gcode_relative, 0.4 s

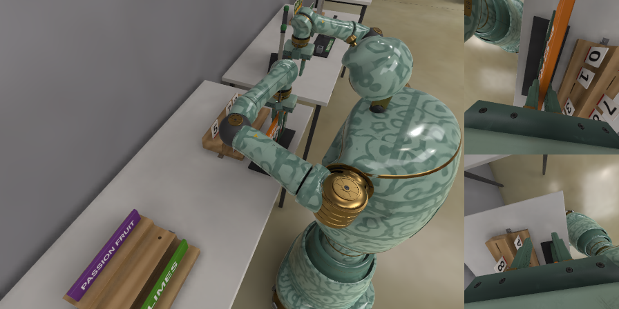R 454 -353 1055, 0 0 -100, -99 -14 0, 40. L 398 -90 997, 0 0 -100, 99 14 0, 12. Base. Camera 89 668 1695, 38 -56 -74, -83 -55 -1

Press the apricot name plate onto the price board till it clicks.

T2 G91 G1 X-0.4 Y-1.1 Z-16.0 A0.0 B0.0 C0.0 S0.0
